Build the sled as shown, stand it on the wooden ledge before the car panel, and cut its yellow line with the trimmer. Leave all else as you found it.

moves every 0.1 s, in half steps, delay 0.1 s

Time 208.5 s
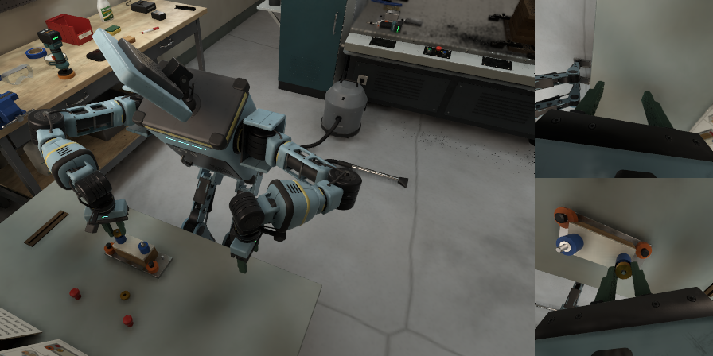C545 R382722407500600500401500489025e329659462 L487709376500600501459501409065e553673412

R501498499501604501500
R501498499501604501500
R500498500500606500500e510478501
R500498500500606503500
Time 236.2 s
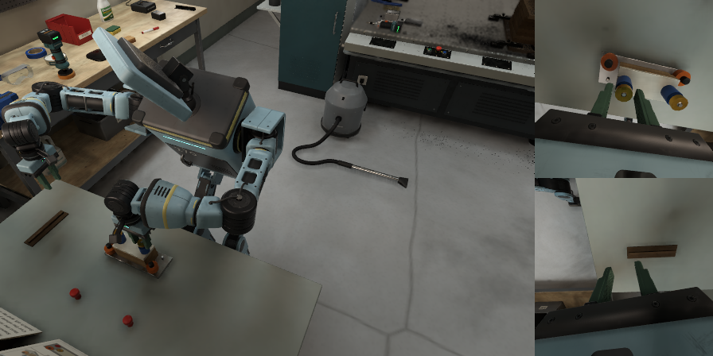C545 R318709449500600501477501403037e299668522 L404721398499600500405499532037e481674391

L500500500500394500500e500492500
L500500500501394501500
L499500499501394501500
L499498499499402501500
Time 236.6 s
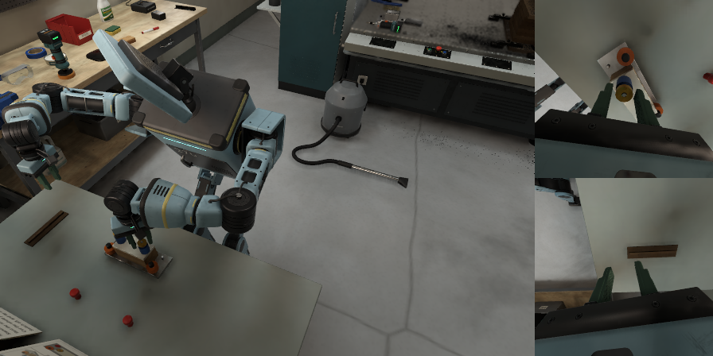C545 R318709449500600501477501403037e298669522 L404721398500600500411500454037e480673391

L500500500500440500500
L500500500500480500500
hold
hold
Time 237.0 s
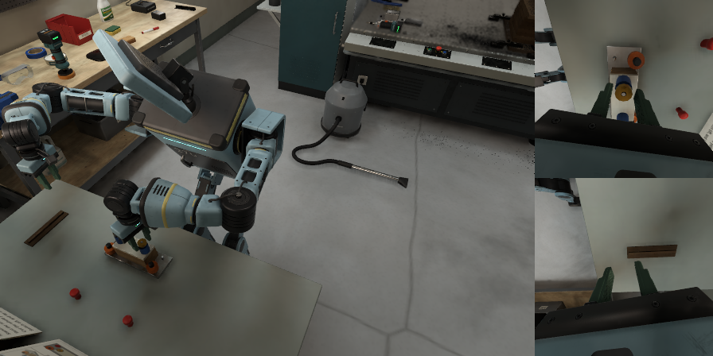C545 R318709449500600501477501403037e298669522 L403721398500600500442500419037e480672391

L500500500500456500500e501490501
L500500500501410501500
L500500500501396501500
L500502500500396500500
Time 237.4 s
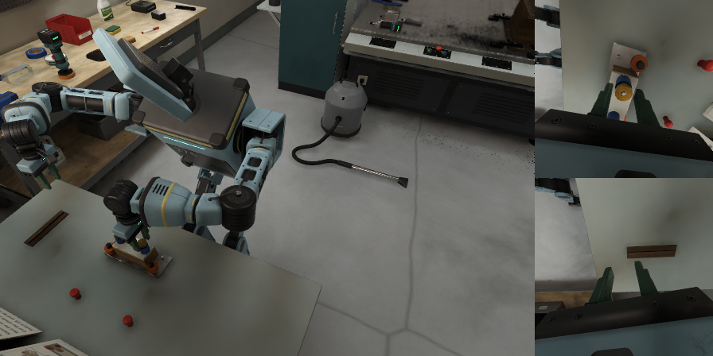C545 R318708449500600500477500403037e299668522 L403721398500600500472500404037e480671392

L500498500500394500500
L500500500500394500500e501488501
L501500499499396501500
L500500500499394501500
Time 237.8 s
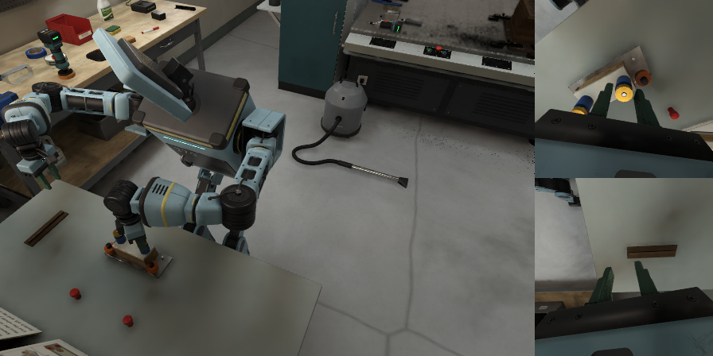C545 R318709449500600501477501403037e299668522 L403721398500600500549500413037e480670392

L500500500501394501500
L500500500501396501500
L500500500500396500500e499488501
L500500500500394500500
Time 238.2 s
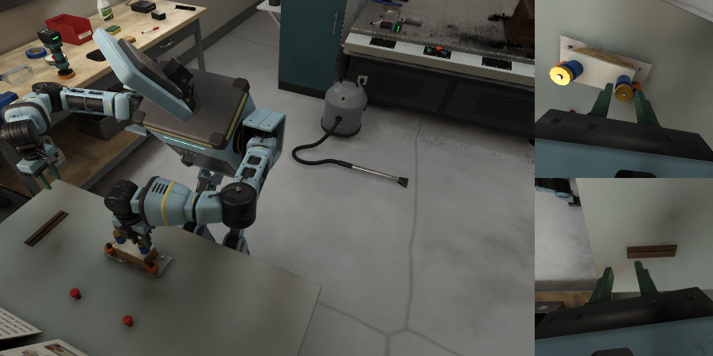C545 R318709449500600501477501403037e299668522 L403721398500600500597501475037e481668392

L500500500501394501500
L501500499501402501500
L501500499500440500500
L500500500500480500500
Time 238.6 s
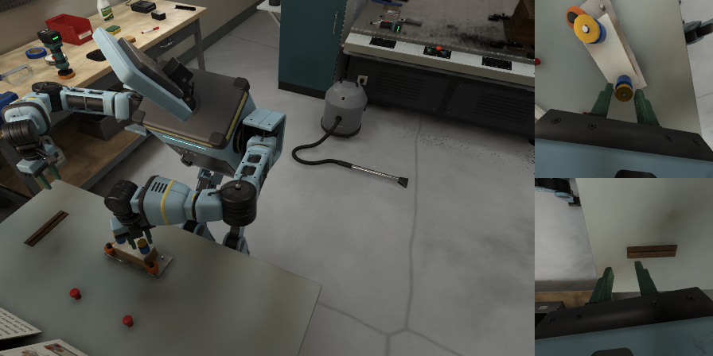C545 R318709449500600501477501403037e299668522 L404721398500600500586500551037e481666392

hold
L500500500500500500463
L500500500e499494501
Le499494501
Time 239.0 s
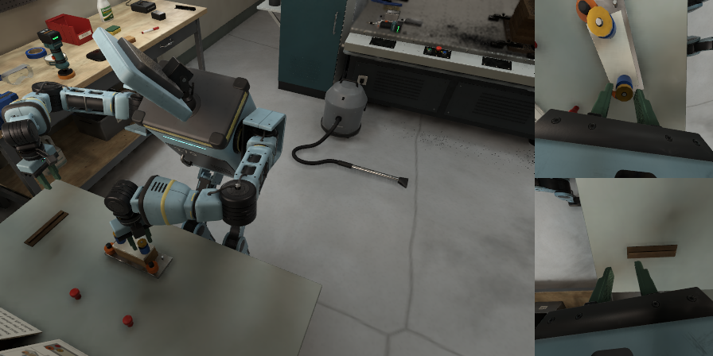C545 R318709449500600501477501403037e299668522 L404721398500600500581500559030e481666392

hold
L500500500500508500500
L500500500500546500500
L500500500500584500500
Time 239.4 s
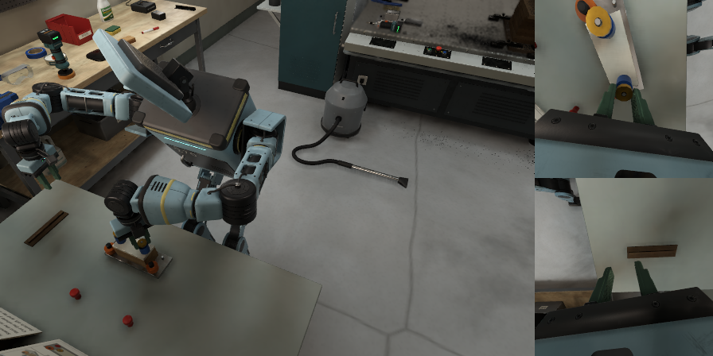C545 R318709449500600501477501403037e298669522 L404721398500600500582500557027e481665392

L500500500499600499500
L500500500499604499500
L500500500499606499500
L500500500499606499500e497502500
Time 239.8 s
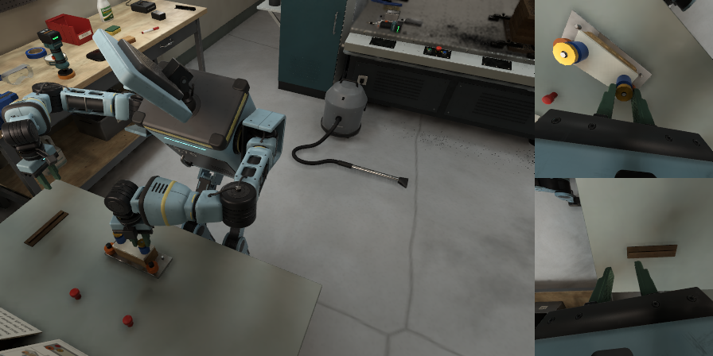C545 R318709449500600501477501403037e298669522 L403721398499600500599501490027e481668392

L500500500499606499500
L500500500499606499500
L500500500499606499500
L500500500499606499500
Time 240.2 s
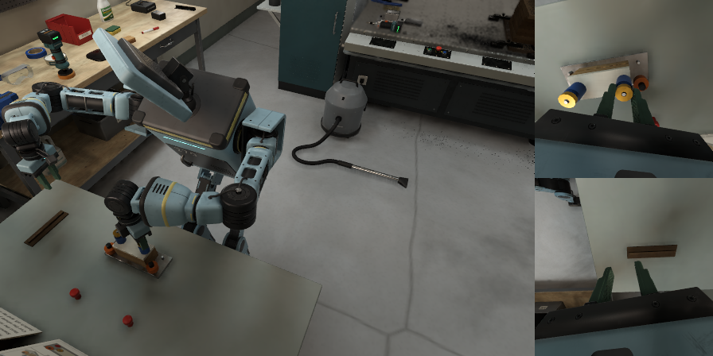C545 R318709449500600500477500403037e299668522 L403721398499600500561501421027e481669392

L500500500499606499500
L500498500499604499500
L500498500499604499500
L500498500499606499500
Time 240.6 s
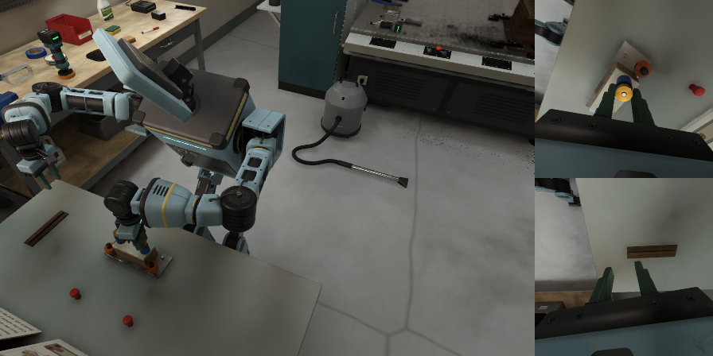C545 R318709449500600501477501403037e299668522 L403721398500600501476501403027e480672392

L500498500497606500500e500500500
L500498500497606500500
L500498500499606499500
L500498500500606500500
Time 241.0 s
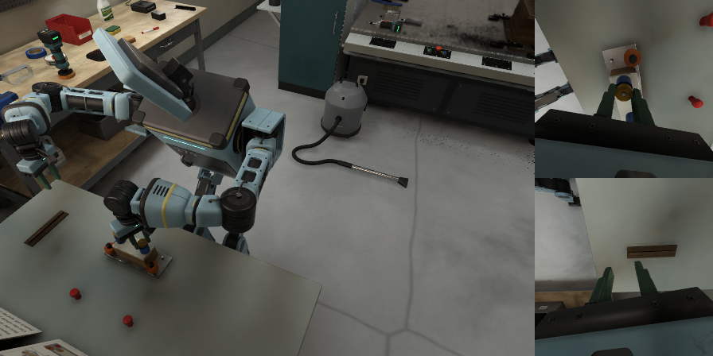C545 R318709449500600500477500403037e299668522 L403721398500600500418500442027e480673392

L500498500500604500500
L500498500500604500500
L500498500499606499500e500500500
L500498500499606499500
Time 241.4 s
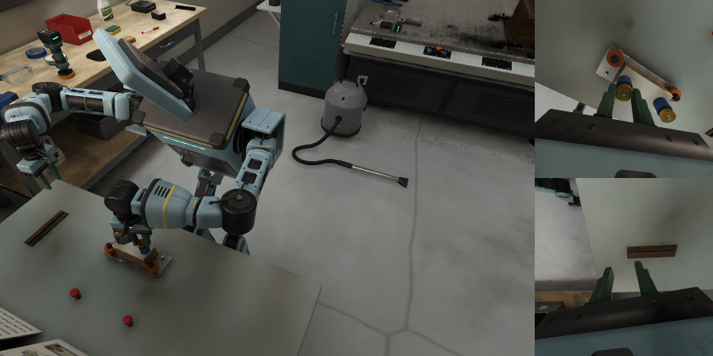C545 R318709449500600501477501403037e299668522 L404721398500600501402500519027e480674391

L500498500499606499500
L500498500499606499500
L499498499499606499500
L499498499499598499510
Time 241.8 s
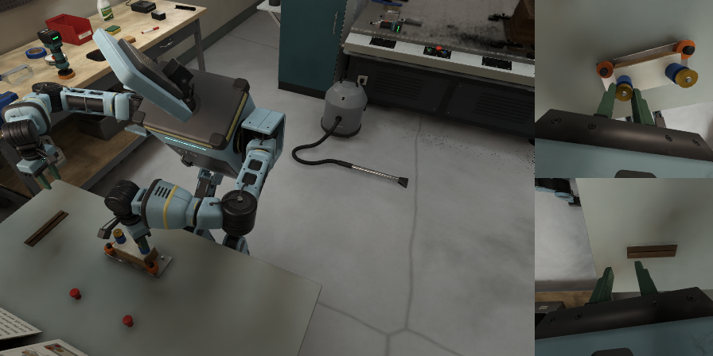C545 R318709449500600501477501403037e298669522 L404721398500600501446499584027e480675391

L499498499499560499500
hold
L500500500500502500500
L501500501500492500500
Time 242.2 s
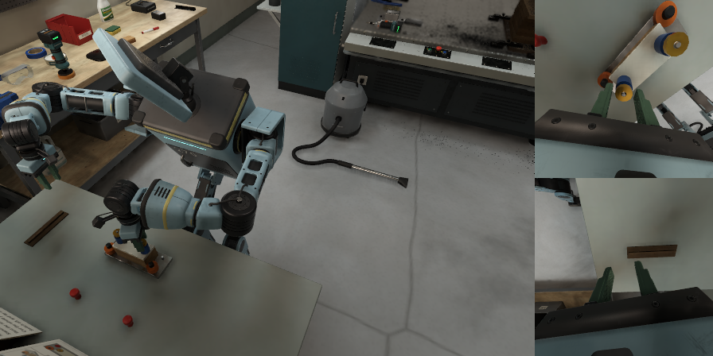C545 R318709449500600500477500403037e299669522 L403721398500600500490500599037e480676391

L501502501500456500500e503494500
L500502500500416500500
L500500500500398500500
L500500500501394501500
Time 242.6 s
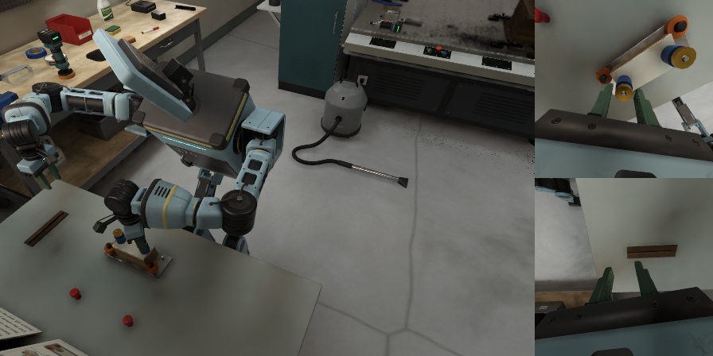C545 R318709449500600501477501403037e299669522 L404721398500600500458500591037e480675391

L500500500501394501500e503494500
L500500500500396500500
L500500500500396500500
L500500500500394500500
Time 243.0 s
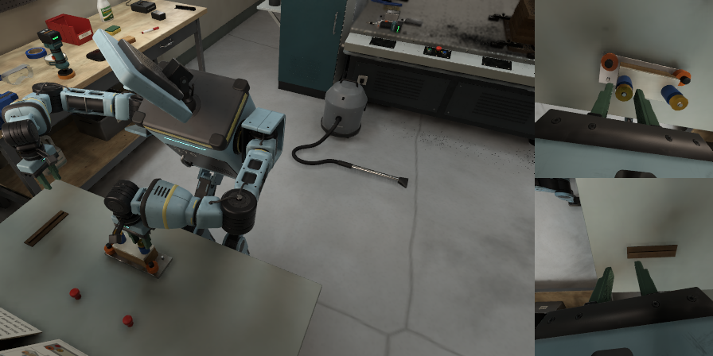C545 R318709449500600501477501403037e298669522 L404721398500600500406500533037e480674391

L500500500500394500500
L500500500499394501500e501486501
L500500500500396503500
L499498499500394503500
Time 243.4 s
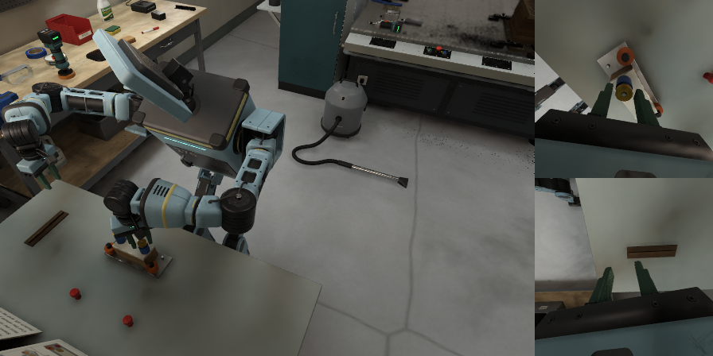C545 R318709449500600501477501403037e299669522 L404721398500600500411500454037e480672392

L500502500501394501500
L500500500501394501500
L500500500500396500500
L500500500500396500500e499488501
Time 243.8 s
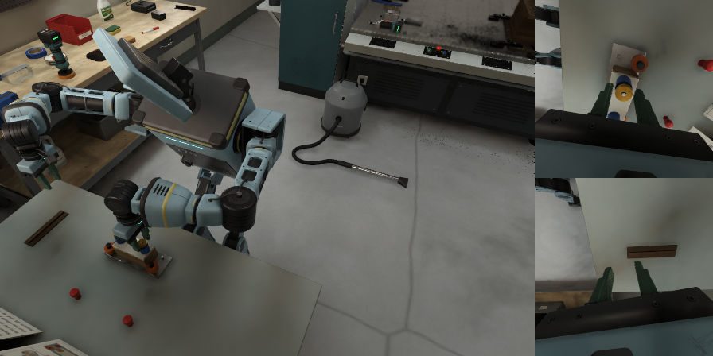C545 R318709449500600501477501403037e299668522 L403721398499600500472500404037e481672392

L500500500501394501500
L500498500501394501500
L500500500500394500500
L500500500500394500500
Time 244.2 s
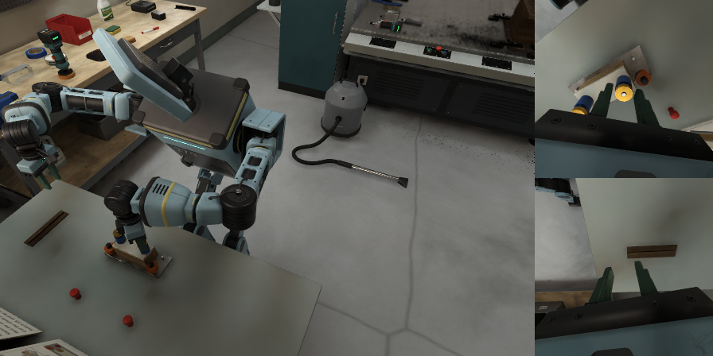C545 R318709449500600501477501403037e299668522 L403721398500600501549501413037e481670392

L500500500500396500500e501488501
L501500499500396500500
L500500500501394501500
L500500500501394501500
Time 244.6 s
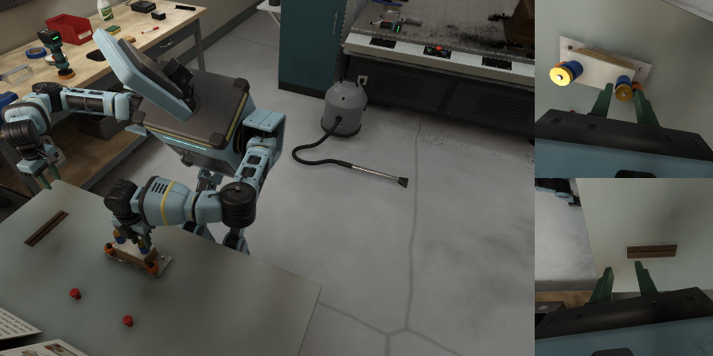C545 R318709449500600501477501403037e299668522 L404721398500600500597500475037e481668392

L501500499500394500500
L500500500500402500500e500486503
L499500501500440500500
L500498500500480500500
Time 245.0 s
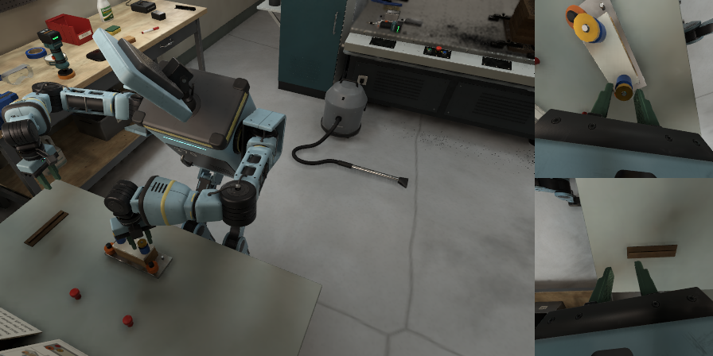C545 R318709449500600501477501403037e298669522 L404721398500600500586500551037e481666392

hold
L501500499500500500463
hold
hold
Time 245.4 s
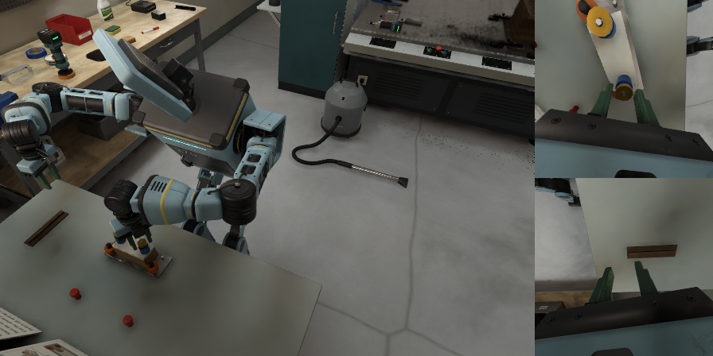C545 R318709449500600501477501403037e299669522 L404721398500600500581500559036e481665392

hold
hold
hold
L499500501500546500500
L499500501500590500500
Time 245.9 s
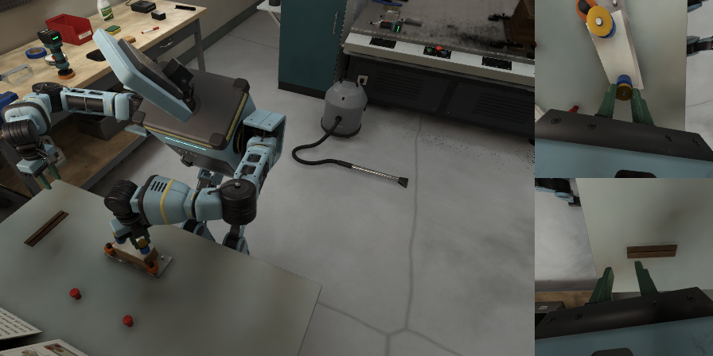C545 R318709449500600501477501403037e299669522 L404721398500600500581500559025e481665392

L499500501500604500500
L499500501499606499500
L499500501499606499500
L500500500499606499500e500502500
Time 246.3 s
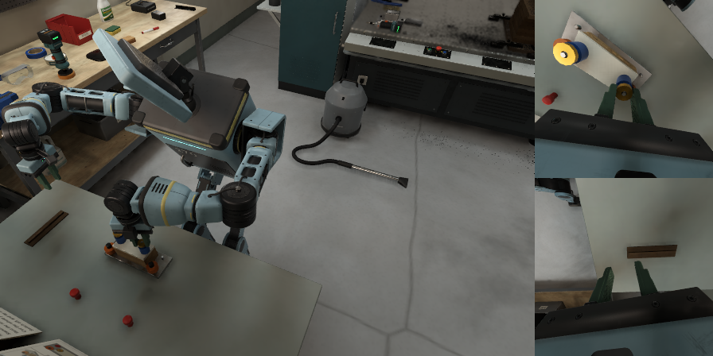C545 R318709449500600501477501403037e299669522 L403721398500600500599500489025e481668392

L500500500500606500500
L501500501499604499500
L501500501499604499500
L501500501499606499500
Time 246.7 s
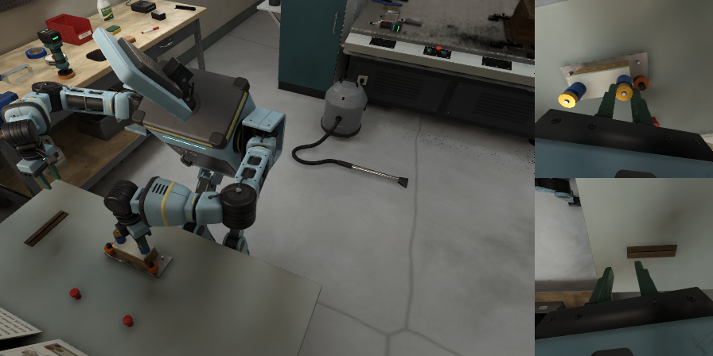C545 R318709449500600500477500403037e299668522 L403721398499600500561501421025e481669392

L501500501499606499500
L501500501499606499500
L501500501499606499500
L500500500497606497500
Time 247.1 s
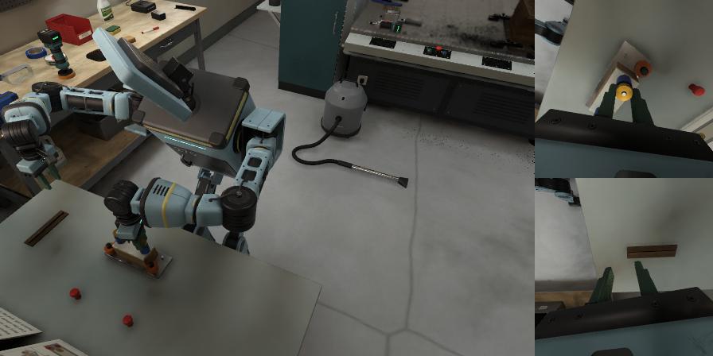C545 R318709449500600501477501403037e299668522 L403721398499600501485501401025e481672392

L500500500497606497500
L501500499499604499500e500498500
L501500499500606500500
L501500499500606500500
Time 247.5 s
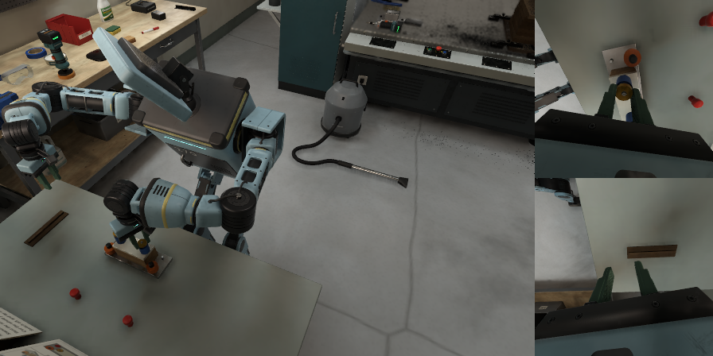C545 R318709449500600501477501403037e299668522 L403721398500600501418500442025e480673392

L501500499499604499500
L501500499499606499500
L500500500499606499500
L499500499499604499500
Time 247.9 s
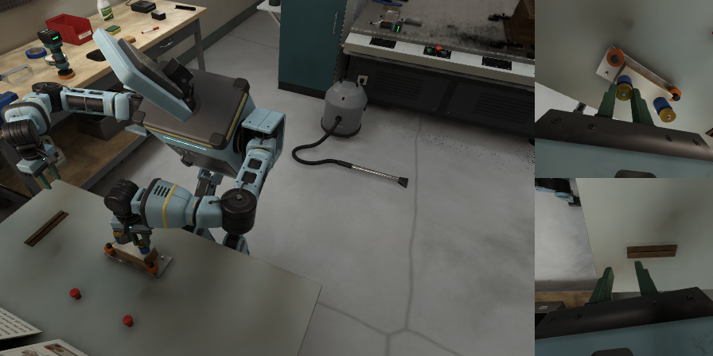C545 R318709449500600500477500403037e299668522 L404721398500600501402500519025e480674391

L499500499499606499500
L499500499499606499500
L499498499499604499500e500498500
L499498499499598499512
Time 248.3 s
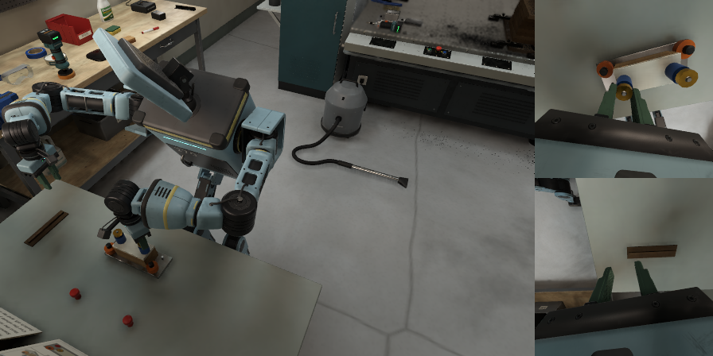C545 R318709449500600501477500403037e299668522 L404721398500600501446499584025e480676391

L499498499499562499500
hold
hold
L500502500500492500500
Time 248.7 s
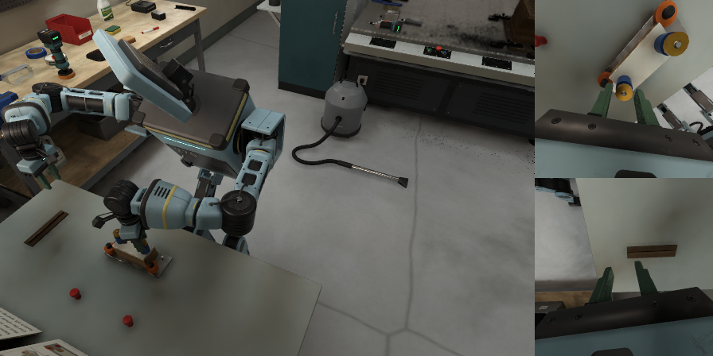C545 R318709449500600501477501403037e298669522 L404721398500600500490500600037e480675391

L500502500500456500500
L500500500499416501500
L500500500499398501500e501488501
L501500501501394501500
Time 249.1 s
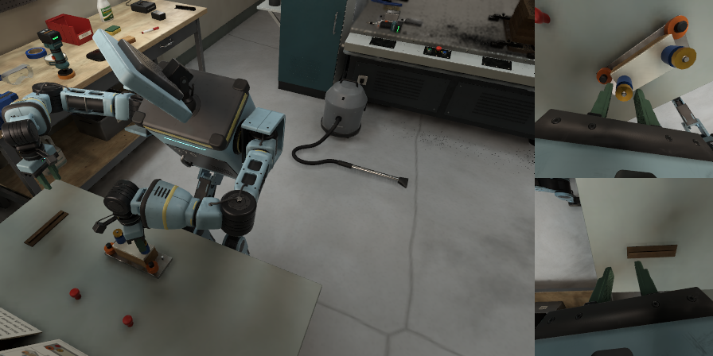C545 R318709449500600501477501403037e298669522 L404721398500600500458500591037e480675391

L500500500501394501500
L500502500501394501500
L499498501500394500500
L499498501500394500500
